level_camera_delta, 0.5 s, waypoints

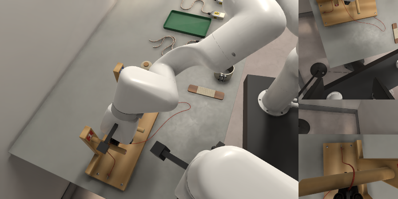R -158 674 241, -35 90 -27, -87 -20 46, 0. L 63 518 93, -3 98 18, 59 -13 80, 89. Camera 816, -6 86 50, 100 7 0

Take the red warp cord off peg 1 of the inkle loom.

R511467507512502502499
